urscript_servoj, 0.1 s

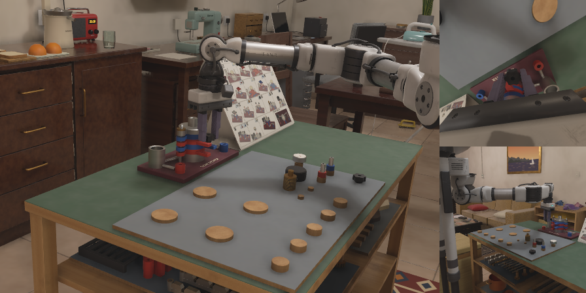R joints 43 90 -88 85 -89 93 -131, 816 -9 110, -1 0 -100, 13 99 0, 32. Torso joints 596. Base. Camera -31 969 497, 61 -73 -31, -76 -65 6
servoj([0.7575, 1.5770, -1.5325, 1.4846, -1.5615, 1.6153, -2.2839])
rq_move(181)
set_torso([0.596])
set_base([0.000, 0.000, 0.0000])

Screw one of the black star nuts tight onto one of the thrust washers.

servoj([0.6116, 1.6278, -1.5075, 1.2311, -1.5401, 1.6493, -2.6024])
rq_move(255)
set_base([0.000, 0.000, -0.0001])
